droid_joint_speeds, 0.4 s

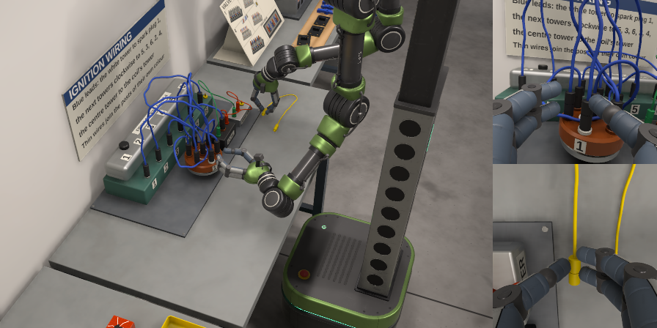R joints -31 -12 97 158 50 33, 404 -67 43, 0 -2 -100, -99 -10 1, 6, tips 0 -13 145, 12 10 146, -12 10 147. L joints 62 -11 64 85 -109 -43, 395 318 136, 98 -10 16, -10 -99 0, 28, tips 0 23 146, 12 -22 147, -12 -22 147. Torso joints 798. Base. Camera -205 1598 1420, 28 -68 -68, -93 -38 0

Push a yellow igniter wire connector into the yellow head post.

[-0.07, -0.17, 0.22, -0.27, -0.36, -0.25, 1.00, 0.000, 0.000, 0.000, 0.000, 0.000, 0.000, 0.000, 0.000, 0.000, 0.00, 0.00, 0.00, 0.00, 0.00, 0.00, 0.78, 0.000, 0.000, 0.000, 0.000, 0.000, 0.000, 0.000, 0.000, 0.000, 0.000, 0.000, 0.000, 0.000]
